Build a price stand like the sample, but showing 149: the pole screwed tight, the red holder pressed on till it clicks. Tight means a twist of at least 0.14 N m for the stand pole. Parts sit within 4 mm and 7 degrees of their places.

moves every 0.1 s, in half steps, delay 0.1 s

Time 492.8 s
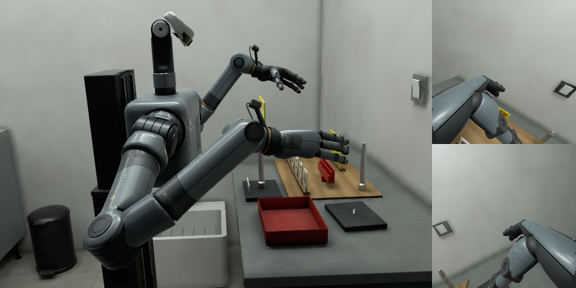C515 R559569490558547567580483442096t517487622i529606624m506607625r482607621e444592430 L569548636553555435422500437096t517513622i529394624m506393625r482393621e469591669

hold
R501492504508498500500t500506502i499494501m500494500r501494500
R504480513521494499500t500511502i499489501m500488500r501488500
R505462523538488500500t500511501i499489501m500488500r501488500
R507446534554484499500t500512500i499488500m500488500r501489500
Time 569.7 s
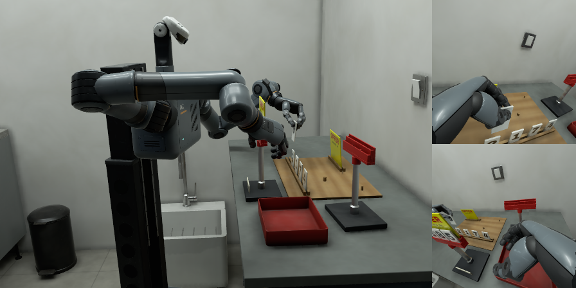C515 R528574522487570570599516502040t517518624i526575625m506575624r485575621e422528498 L572582628501567426400502501000t517462623i524446624m506447624r487449621e500603719

L505462384500496497500e609476435
L505464384499496496500e601474421
L505464384e592474408
L505464384500498497500e583470399
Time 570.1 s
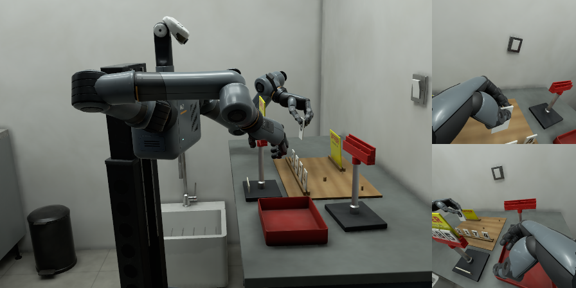C515 R528574522487570570599516502040t517518624i526575625m506575624r485575621e422529498 L574574602504567426400504499000t517462623i524446624m506447624r487449621e524598705

L505464381502498496500e572466393
L506464380502498496500e561464389
L506464383500498497500e547462392
L508464381499498496500e536458391
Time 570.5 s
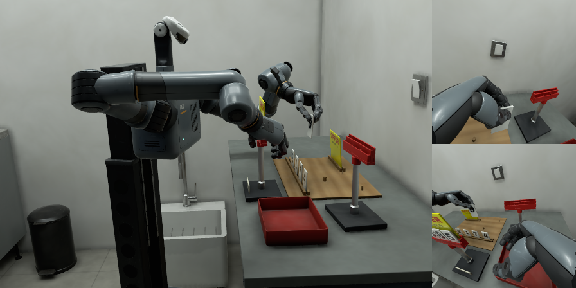C515 R528574522487570570599516502040t517518624i526575625m506575624r485575621e422528498 L576566577506568427400507497000t517462623i524446624m506447624r487449621e540590683

L513464384e526454395
L519464385500498497500e522436406
L525466385500498497500e520412419
L532464387499498496500e510410420
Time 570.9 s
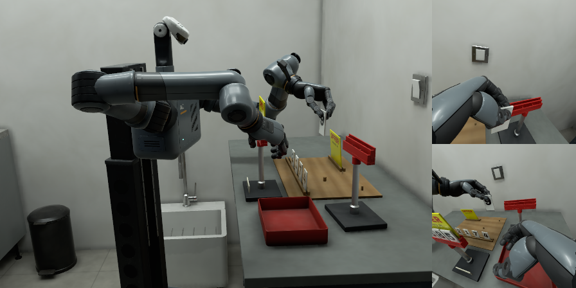C515 R528574522487570570599516502040t517518624i526575625m506575624r485575621e422528498 L579558551509567427400508496000t517462623i524446624m506447624r487449621e547578660

L536464388499498496500e499408419
L538466391500498497500e488406419
Re500500500 L541468394500498497500e471414410
L536492407e464436416
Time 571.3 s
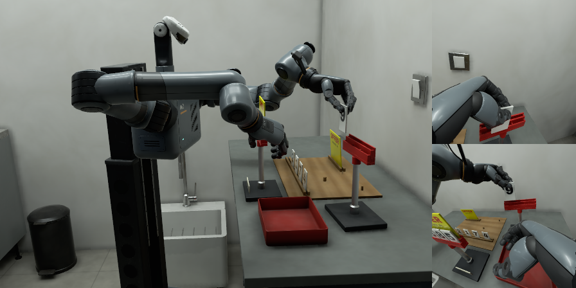C515 R528574522487570570599516502040t517518624i526575625m506575624r485575621e422528498 L587550527511567427401511495000t517462623i524446624m506447624r487449621e548557642

L527518423497498497500e464454435
L520536454e477476467
L511542482499500499500e493494490
L506532497
